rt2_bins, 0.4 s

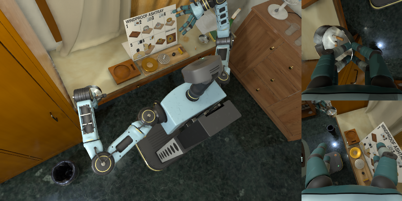R 429 -165 1223, 23 68 -70, 94 -33 0, 112, tips 19 -66 131, 19 66 131, -19 66 131, -19 -66 131. L 338 419 944, 22 -13 -97, -94 25 -25, 0, tips 19 5 128, 19 -7 130, -19 -8 131, -19 5 129. Base. Camera -107 453 1903, 28 -31 -91, -52 -85 13

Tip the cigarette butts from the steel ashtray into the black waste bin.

0 128 128 128 128 128 128 0 128 128 128 128 128 128 128 128 128 128 128 128 71 173 132 128 128 82 255 128 129 129 128 129 127 128 128 128 128 128 128 128 128 128
